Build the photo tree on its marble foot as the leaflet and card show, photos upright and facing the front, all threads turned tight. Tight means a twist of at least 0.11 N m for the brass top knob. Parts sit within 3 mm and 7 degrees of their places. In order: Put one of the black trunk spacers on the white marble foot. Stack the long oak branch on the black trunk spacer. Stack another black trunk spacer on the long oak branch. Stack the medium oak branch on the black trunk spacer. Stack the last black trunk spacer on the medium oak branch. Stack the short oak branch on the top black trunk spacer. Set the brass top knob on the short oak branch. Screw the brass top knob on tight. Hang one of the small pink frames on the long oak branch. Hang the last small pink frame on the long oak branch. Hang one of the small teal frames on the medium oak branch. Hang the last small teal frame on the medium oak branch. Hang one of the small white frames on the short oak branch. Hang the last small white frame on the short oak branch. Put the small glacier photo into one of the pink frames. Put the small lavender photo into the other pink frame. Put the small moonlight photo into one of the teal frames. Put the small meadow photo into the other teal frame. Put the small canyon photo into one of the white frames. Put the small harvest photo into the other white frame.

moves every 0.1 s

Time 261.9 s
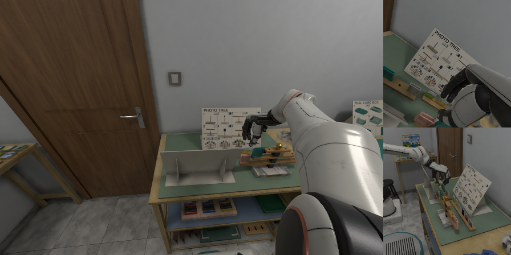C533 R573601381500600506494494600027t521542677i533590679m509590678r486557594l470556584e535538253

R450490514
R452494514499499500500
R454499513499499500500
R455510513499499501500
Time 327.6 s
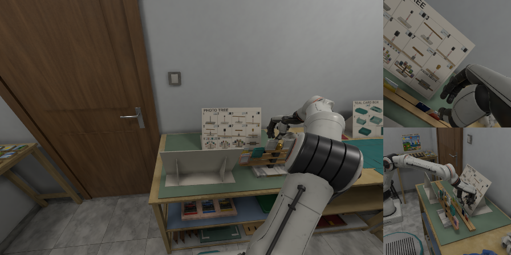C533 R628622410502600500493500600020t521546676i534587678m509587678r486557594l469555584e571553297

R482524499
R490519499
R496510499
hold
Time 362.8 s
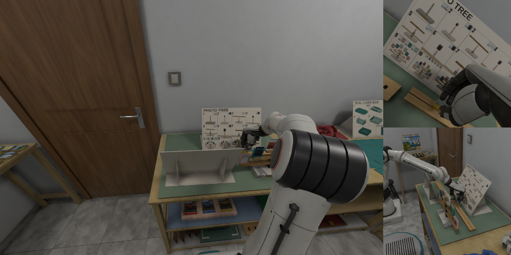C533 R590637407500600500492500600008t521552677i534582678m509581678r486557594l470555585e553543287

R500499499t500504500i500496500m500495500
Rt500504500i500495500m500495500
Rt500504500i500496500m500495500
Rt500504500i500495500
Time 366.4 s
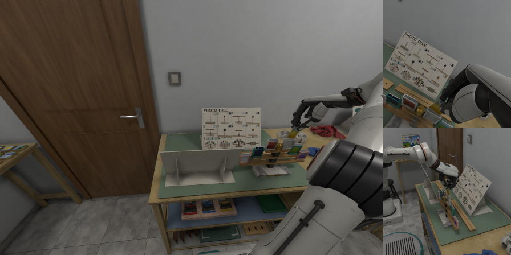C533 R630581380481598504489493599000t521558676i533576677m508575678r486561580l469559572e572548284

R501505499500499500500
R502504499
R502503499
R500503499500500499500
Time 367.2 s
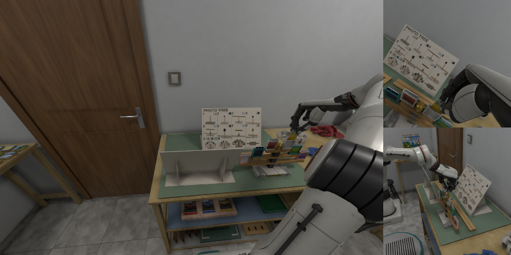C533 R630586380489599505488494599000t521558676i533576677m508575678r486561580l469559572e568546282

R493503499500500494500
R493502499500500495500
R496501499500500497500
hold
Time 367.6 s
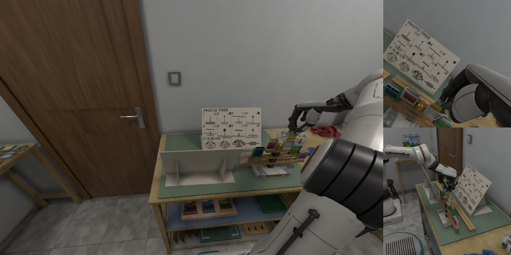C533 R629587380495600505487495599000t521558676i533576677m508575678r486561580l469559572e564544280

hold
R498506500501498498500
R496512501501497496500
R497515500
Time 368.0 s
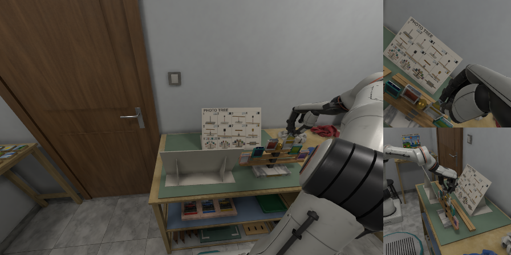C533 R628590380498600506484494599000t521558676i533576677m508575678r486561580l469559572e562543279

R498514499500499499500
R499513499
R499510500
R500506500
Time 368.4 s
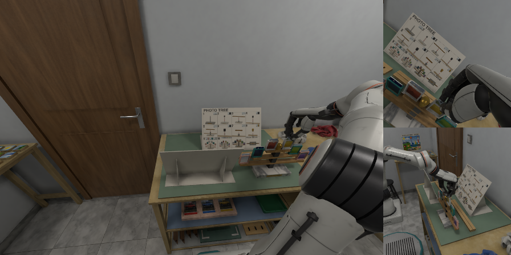C533 R628596380499600505484494599000t521558676i533576677m508575677r486561580l469559572e561543278

R500504499
hold
hold
hold
Rt500508497i499496499m500496498
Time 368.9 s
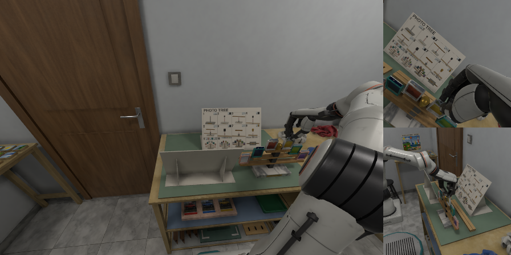C533 R628596380499600506484494599000t521558676i533576678m508574677r486561580l469559572e561543278

R500501500t500501500i500499500m500499500
Rt500499500i500501500m500501500
Rt500499500i500502500m500502500
R499498499t500499499i500503499m500503500
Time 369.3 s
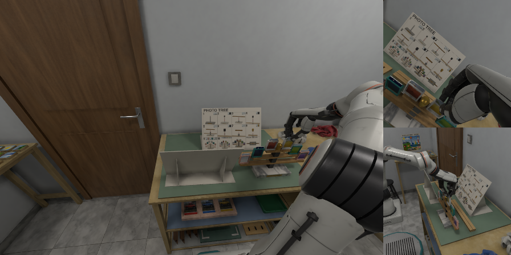C533 R628596380499600506484494599000t521555677i533578678m509576677r486561580l469559572e561543278

R499494499t500498500i500503500m500504501
R499488499t500491500i500508500m500510500r500497504l501498503
R499485499m500509500r500496505l501496505
R500490499r500497509l501497507
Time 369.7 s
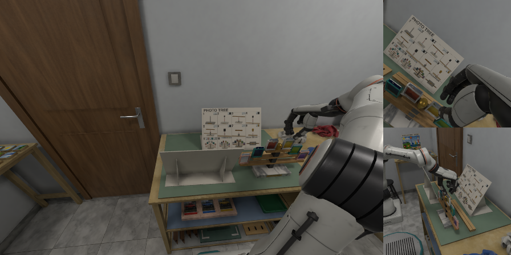C533 R628591380499600506484494599017t521547676i533585678m509586677r486558584l469556576e562543279

Ri501502500r500499507l500499504
R499499500r500500506l501500503
Rl501500502
Rr500500503l501500502
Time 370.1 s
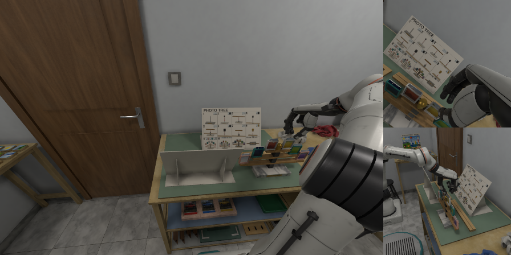C533 R628591380499600505484494599019t521546676i534587678m509587677r486557592l470556581e562543279

Rr500500503l500500503
R497495496
R494486491l500500503
R490477485t500493500i500507500m500507500
R486473479t500488500i500512500m500512500
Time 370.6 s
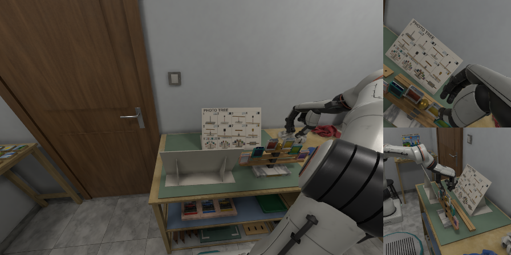C533 R627588378499600506484494599019t521546676i534587678m509587677r486557594l469555584e559542276

R484474477t500486500i500514500m500514500
R486477479
R489482482
R491486486
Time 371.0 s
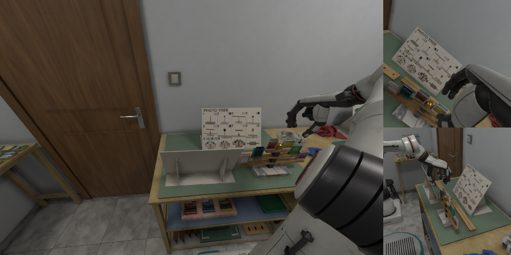C533 R621576368499600506484494599049t521531676i534602678m509602677r486557594l469555585e553539271

R493490491
hold
R499499499
hold
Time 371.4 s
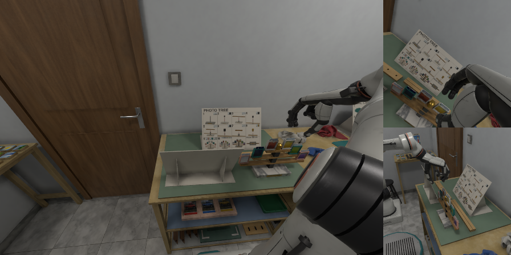C533 R619574366499600506484494599050t521531676i534602678m509602677r486557594l469555585e552539269

hold
hold
hold
hold
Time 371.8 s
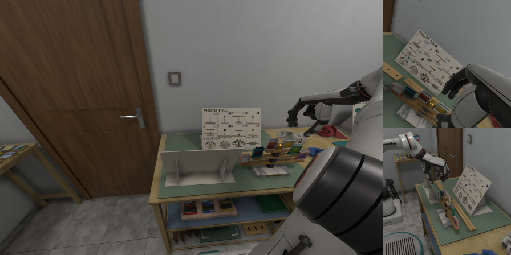C533 R619574366499600506484494599050t521531676i534602678m509602677r486557594l469555585e552539269

hold
hold
hold
hold
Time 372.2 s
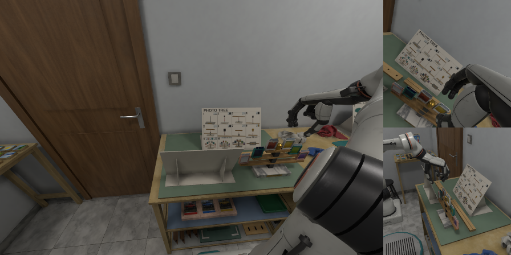C533 R619574366499600505484494599050t521531676i534602678m509602677r486557594l469555585e552539269

done
